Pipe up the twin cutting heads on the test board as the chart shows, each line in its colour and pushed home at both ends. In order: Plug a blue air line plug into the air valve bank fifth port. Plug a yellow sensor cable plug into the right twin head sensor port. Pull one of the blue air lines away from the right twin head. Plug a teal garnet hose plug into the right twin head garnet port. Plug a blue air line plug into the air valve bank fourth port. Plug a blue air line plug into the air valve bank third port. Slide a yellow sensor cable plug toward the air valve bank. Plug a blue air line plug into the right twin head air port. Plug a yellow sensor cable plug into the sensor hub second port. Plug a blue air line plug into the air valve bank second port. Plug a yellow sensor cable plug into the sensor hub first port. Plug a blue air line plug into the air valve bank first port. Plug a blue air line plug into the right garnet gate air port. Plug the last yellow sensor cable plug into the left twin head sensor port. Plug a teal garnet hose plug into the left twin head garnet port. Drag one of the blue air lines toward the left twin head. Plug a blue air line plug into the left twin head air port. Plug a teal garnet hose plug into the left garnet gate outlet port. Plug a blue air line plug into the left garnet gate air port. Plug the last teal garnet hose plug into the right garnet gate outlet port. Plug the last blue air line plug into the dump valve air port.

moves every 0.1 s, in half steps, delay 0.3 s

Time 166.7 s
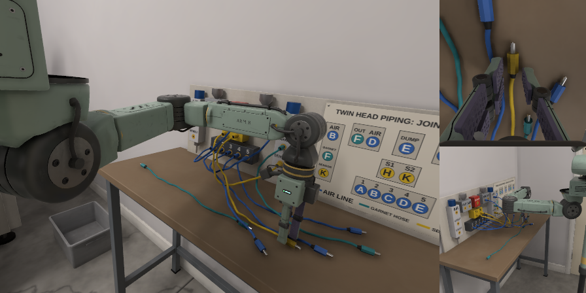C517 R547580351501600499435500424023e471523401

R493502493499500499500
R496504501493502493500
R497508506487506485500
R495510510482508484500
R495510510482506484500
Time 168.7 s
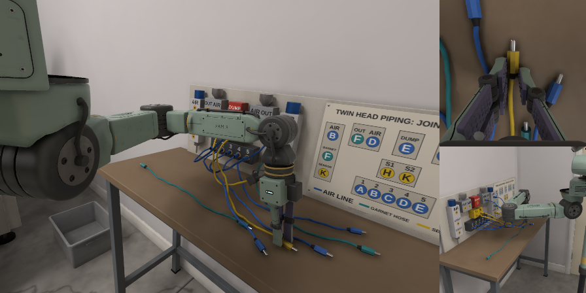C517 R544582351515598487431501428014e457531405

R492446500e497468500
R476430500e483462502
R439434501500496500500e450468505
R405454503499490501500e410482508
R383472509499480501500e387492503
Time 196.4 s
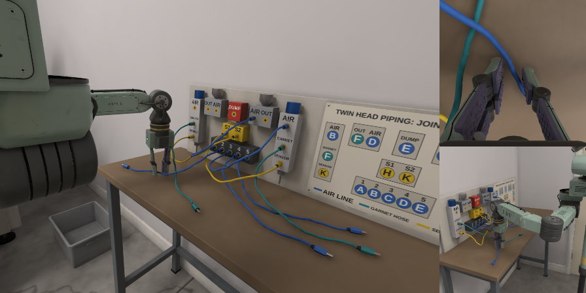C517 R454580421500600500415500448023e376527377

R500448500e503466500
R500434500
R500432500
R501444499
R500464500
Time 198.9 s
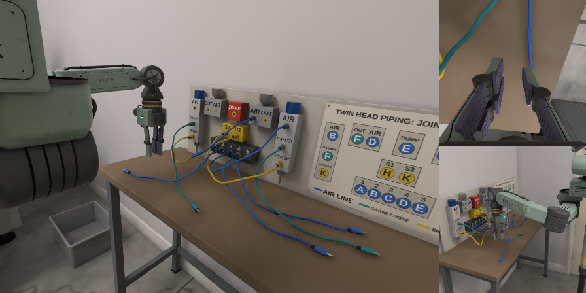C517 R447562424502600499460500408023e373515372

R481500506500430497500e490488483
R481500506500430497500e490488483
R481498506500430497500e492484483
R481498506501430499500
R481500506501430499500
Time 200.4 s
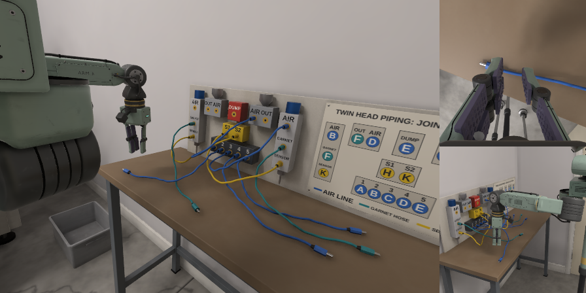C517 R433562429501600508598500482023e368504360

R477510507503430500500e500500500
R480514508503430500500e498518507
R486518505501436501500e498518510
R490524504501446501500e504506510
R496526501501466501500
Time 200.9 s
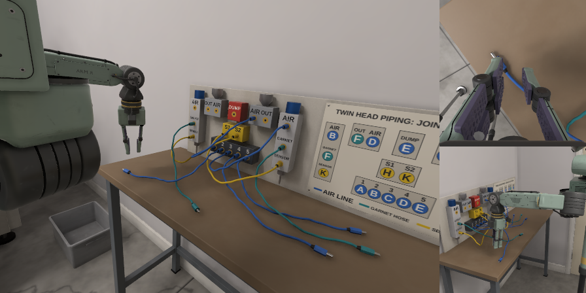C517 R427564431495599509588500548023e368501359

R497526500501484501500
R500518500
hold
hold
hold
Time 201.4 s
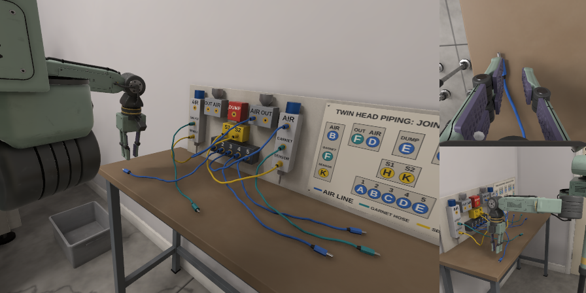C517 R425570432491599508567500574023e369503361

R503516486500490500500
R506532473500482500500
R506546468500478500500
R506546471500478500500
R504540480
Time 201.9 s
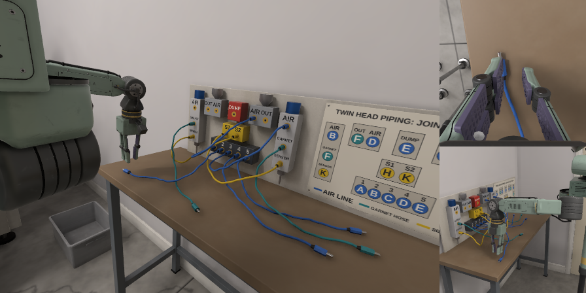C517 R425572430490599508564500577023e368503361

R500528492500494500500e497506500
R499520499e499506501
R500512500e500500500
hold
R500504500
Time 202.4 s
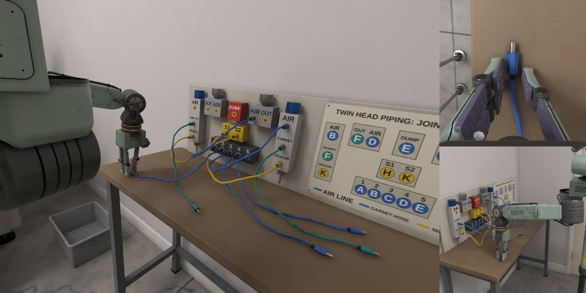C517 R426582425489599507554500584023e367507360

hold
hold
R500504500500500500477
hold
hold
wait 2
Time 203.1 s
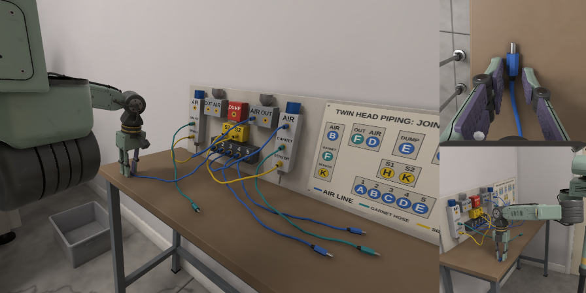C517 R426583425489599506554500584023e367507360

hold
hold
hold
R501494501
R501482501
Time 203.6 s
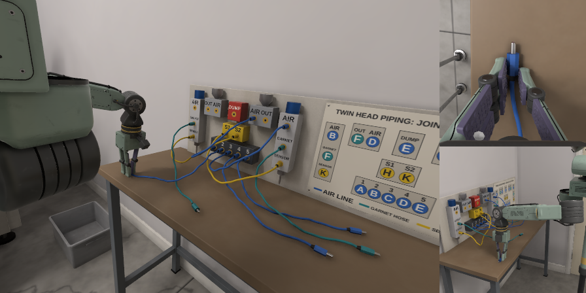C517 R426583425489599506554501584013e367507360

R503458503500504500500
R507432507500510500500
R516418518500524500500
R527412530500542500500e519470515
R536418537500556500500e524474524
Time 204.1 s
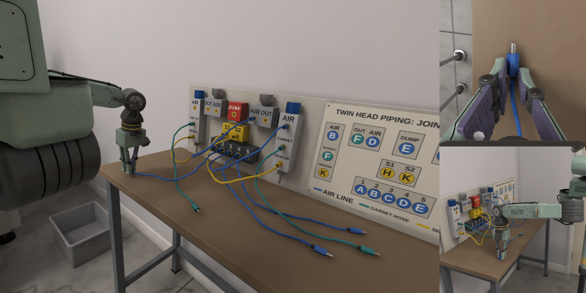C517 R426579425490599507554500584013e367505360

R538428539500560500500e526484528
R538436539500564500500e524494529
R536440540500564500500e525494531
R538444539500566500500e527496532
R536446537501564501500e527498532
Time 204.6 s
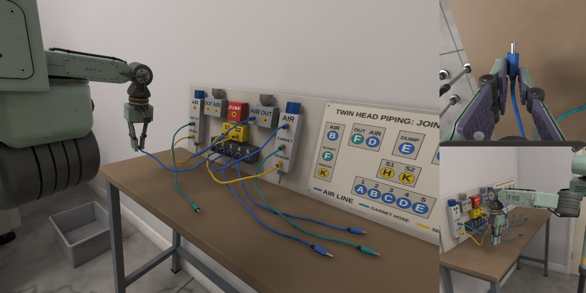C517 R434557433493599510584500554013e373499365

R536446537503566500500e528500534
R536446537501564499500e531498534
R538446539500564500500e536498537
R542444540500564500500e545496540
R546442545503562500500e553492544
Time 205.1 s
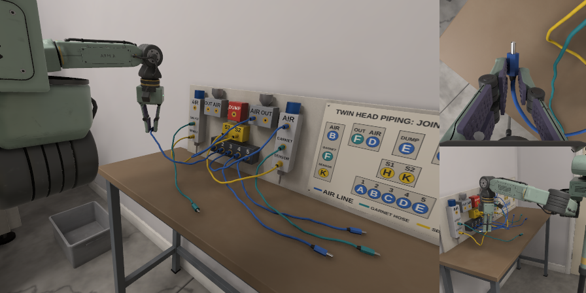C517 R442544442499599512600500505013e379498372

R550440552503560500500e566486546
R554450556501550501500
R555468561500534500500
R548490553501518499500
R535506541
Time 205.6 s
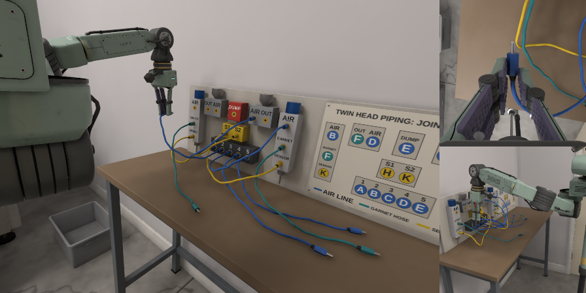C517 R455527455507599511585500447013e396496386

R519510524
R508506512
R500502503501500501500
hold
hold
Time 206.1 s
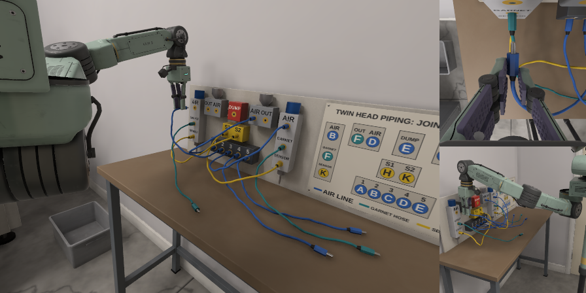C517 R464526465509599510578499437013e407497392

R508500512
R517500522500498500500e529496511
R526502528e540494515
R524502527500498500500e540494515
R519500524500498500500
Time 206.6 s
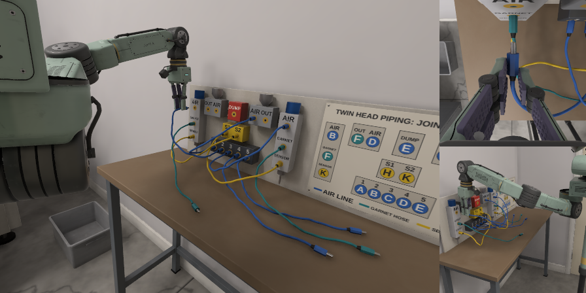C517 R464526466508599510578500437013e408497393

R513500518
R511500512
R508500509
hold
hold
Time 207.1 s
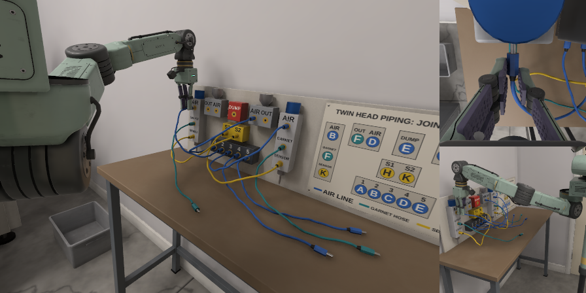C517 R470526472508599510579500438013e418496396

hold
R505500509
R508500512501500499500
R511502515
R513502515504500499500
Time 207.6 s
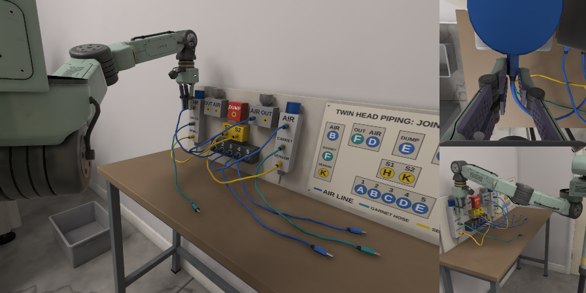C517 R471526473508599509579500438013e419496397

R513502515
R513502518504500496500
hold
hold
R504502504504500499500
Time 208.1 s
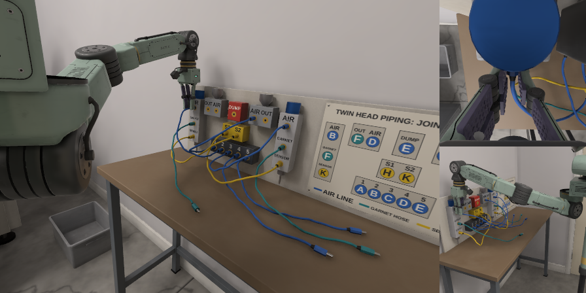C517 R472526475507599510579500438013e422497397

R499500499503500500500
R497500497
hold
hold
R500500497500500500510
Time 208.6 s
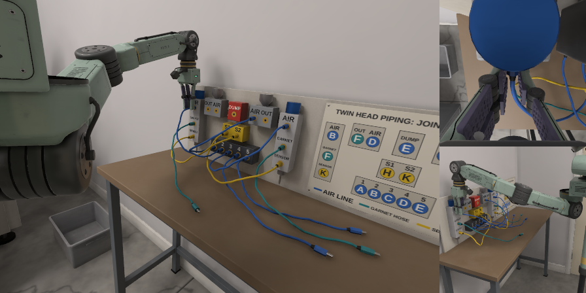C517 R472526475507599510579500438013e421497397

hold
hold
hold
R499498499
R495486494
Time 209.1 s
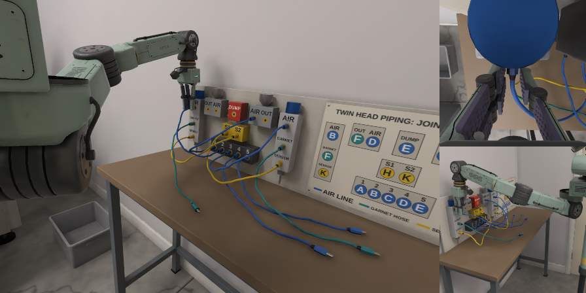C517 R472526474508599510579500438021e421497397

R488474487
R473464468e466478480
R457462444e436476469
R445476415e402486454
R441494394499502499500e385498445
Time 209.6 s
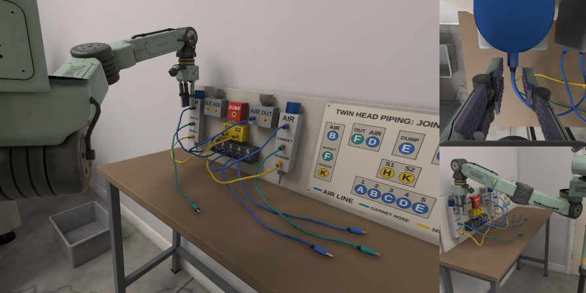C517 R470523472508599510579500438023e420496396

R446510387497518500500e390510441
R450518386497534500500e400518440
R460522390497548500500e415530448
R468524394497556500500e427538455
R481526399496560501500e441526456
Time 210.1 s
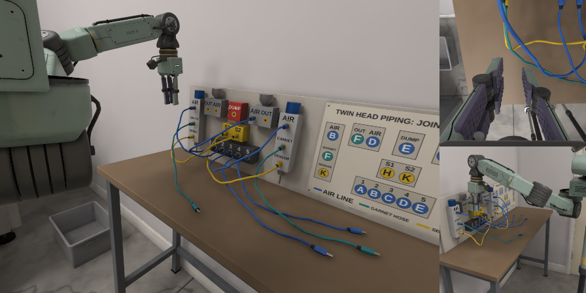C517 R456520446509599510571501430023e391494381

R492532402496562501500e454512455
R510534407497566500500e467518470
R525536415497566500500e478514482
R540538423497566500500e492506494
R549540429497566500500e504512510
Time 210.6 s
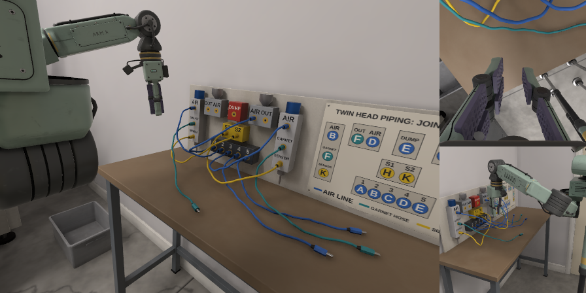C517 R452527421512599505527501404023e376500370

R557540438497566500500e515528532
R562540443497564500500e526530544
R566542445497562500500e534530550
R566546442500564500500e540528550
R568552441500564500500e544530552
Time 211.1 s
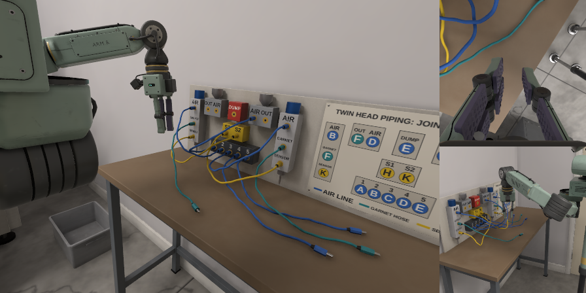C517 R463536405512599497475500403023e376504371

R566556442499560499500e549532550
R566568442499556499500
R559576446500550500500
R547584454500536500500e542542537
R533582468499520499500e526538522
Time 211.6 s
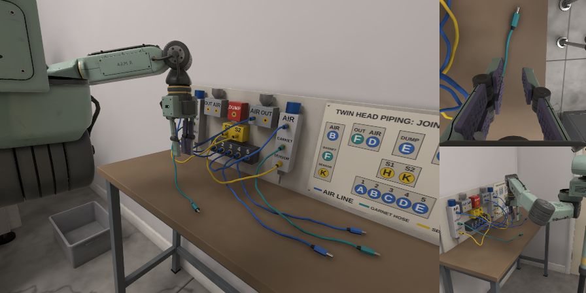C517 R482551389508599491425500433023e389513387

R515566484500508497500
R504544496
R500520500
R500508500
hold
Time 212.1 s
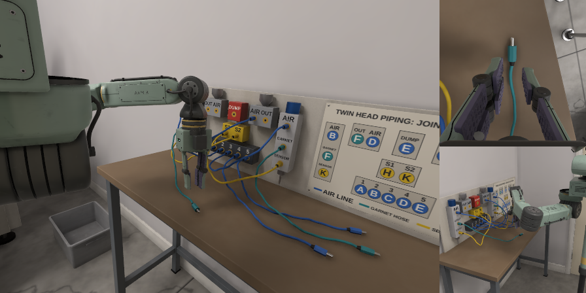C517 R489568381506599489414500448023e396521393

hold
R499516501
R499534501
R500544500500502500500
R501546499e500516500
R501540499
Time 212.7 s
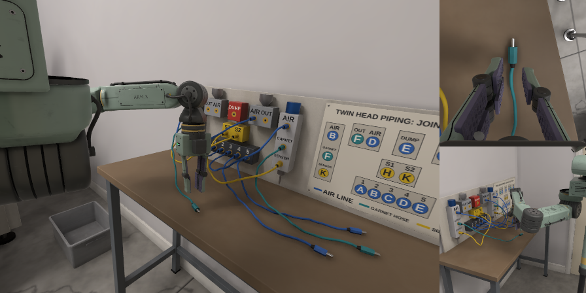C517 R489571381507599490414500448023e395523392

R500532500
R500518500500500500500
R500510500
R500504500
hold
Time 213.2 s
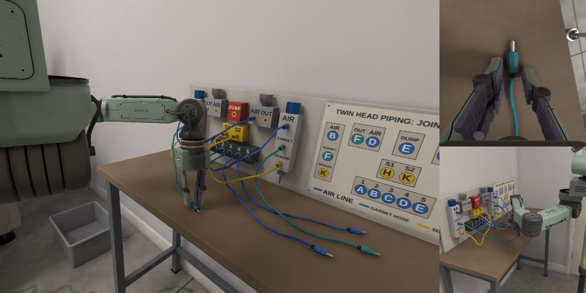C517 R489582381506599490414500449023e395528392

hold
R500504500500500500477
hold
hold
hold
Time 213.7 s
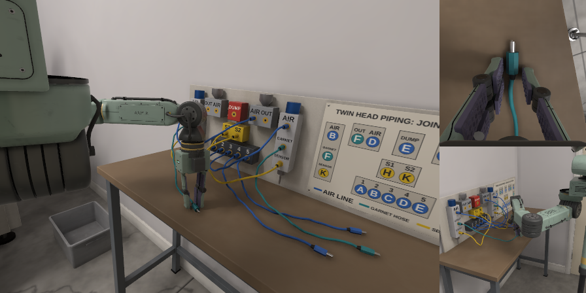C517 R489583381506599490414500449023e395528392

hold
hold
hold
hold
R499494499
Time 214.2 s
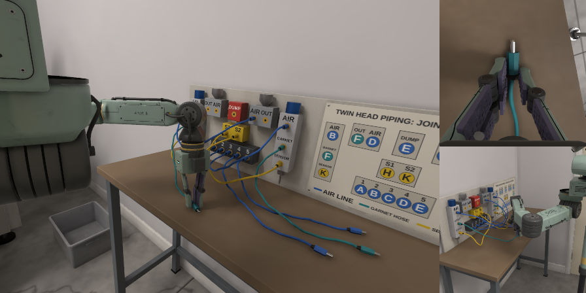C517 R489583382507599490414501449014e395529392

R499480499
R499456499
R495430494
R475418485500492500500e480456483
R445424475499478501500e448458461
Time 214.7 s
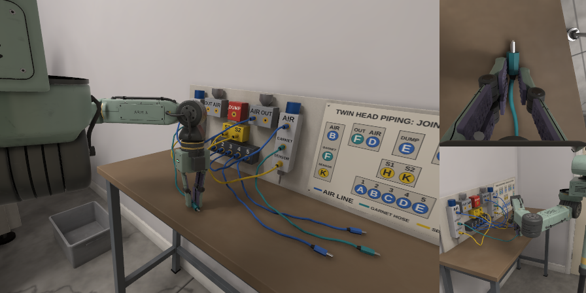C517 R489581381506599490414500449013e395528392

R426428484499462501500e425464441
R422422509497452500500e424466431
R430418533497448500500e437462433
R434416546499444501500e444458435
R442420550499442501500e460456444
